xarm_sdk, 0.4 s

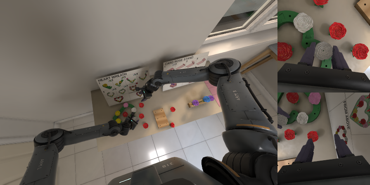R 454 -116 123, 1 34 -94, 100 -4 0, 57. L 300 -8 38, 26 -40 -88, -80 -60 4, 44. Base. Camera 214 -16 892, 35 -10 -93, -28 -96 0
right.set_servo_cartesian([453.5, -116.1, 123.2, -179.9, -20.0, 87.7])
right.set_gripper_position(511)
left.set_servo_cartesian([299.7, -7.9, 38.1, 177.7, -28.2, -51.9])
left.set_gripper_position(401)
base.move(0.0, 0.0, 0.0)

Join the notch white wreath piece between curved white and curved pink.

right.set_servo_cartesian([453.7, -116.1, 123.2, -180.0, -20.1, 87.6])
left.set_servo_cartesian([298.8, -7.5, 32.7, 178.9, -29.7, -52.5])
left.set_gripper_position(315)
base.move(0.0, -0.2, 0.0)
